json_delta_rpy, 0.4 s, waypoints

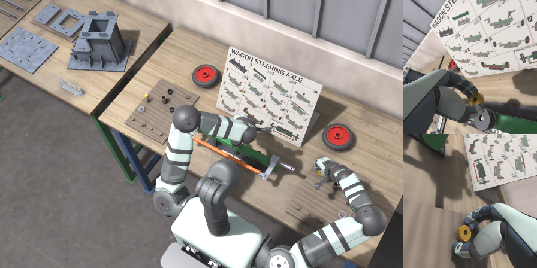R 538 -149 16, 0 0 -100, 66 75 0, 37, tips 13 15 104, 20 64 105, 6 64 105, -8 34 55. L 491 175 155, 0 0 -100, -71 -71 0, 20, tips 12 -23 104, 20 -56 105, 6 -56 105, -8 -36 47. Base. Camera -293 -352 1743, 37 36 -86, 55 -83 -11

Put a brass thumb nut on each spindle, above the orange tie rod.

{"right": {"position": {"x": 0.1, "y": 0.0, "z": 0.1}, "grip": 0.28, "thumb": {"thumb_x": 0.0, "thumb_y": 7.6, "thumb_z": 0.0}, "index": {"index_x": 0.0, "index_y": -7.1, "index_z": 0.0}, "middle": {"middle_x": 0.0, "middle_y": -8.2, "middle_z": 0.0}, "ring": {"ring_x": 0.0, "ring_y": -0.4, "ring_z": -0.8}}, "left": {"position": {"x": 0.0, "y": 0.1, "z": 0.1}, "grip": 0.07, "thumb": {"thumb_x": 1.9, "thumb_y": -15.3, "thumb_z": -4.8}, "index": {"index_x": -1.1, "index_y": 7.7, "index_z": -2.1}, "middle": {"middle_x": -0.3, "middle_y": 6.8, "middle_z": -2.4}, "ring": {"ring_x": 0.0, "ring_y": 0.7, "ring_z": 0.6}}}
